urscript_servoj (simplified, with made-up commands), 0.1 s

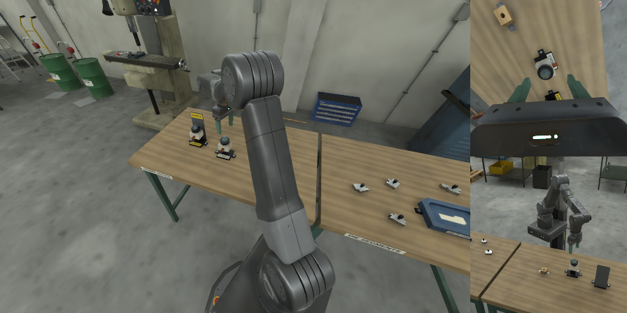R joints -63 46 56 0 78 152, 402 520 1053, 0 0 -100, -100 -1 0, 75. Torso joints 486. Base. Camera -105 54 1531, 56 44 -70, 62 -78 0
servoj([-1.0934, 0.8037, 0.9756, -0.0003, 1.3631, 2.6559])
rq_move(80)
set_torso([0.486])
set_base([0.000, 0.000, 0.0000])

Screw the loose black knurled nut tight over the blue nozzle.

servoj([-1.0963, 0.7584, 1.0113, -0.0002, 1.3749, 2.6588])
set_base([0.000, 0.000, -0.0002])
